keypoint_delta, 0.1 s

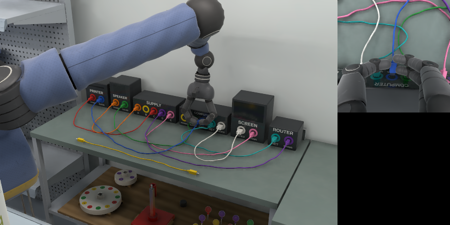R 104 774 1543, -10 99 -14, -88 -2 47, 6, tips 0 -17 159, 15 7 161, -15 15 161. Base. Camera 824, -1 42 91, 100 2 0

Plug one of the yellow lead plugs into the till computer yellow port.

R503505503495499504505499498t500524483i500480487m500479488 B500500500
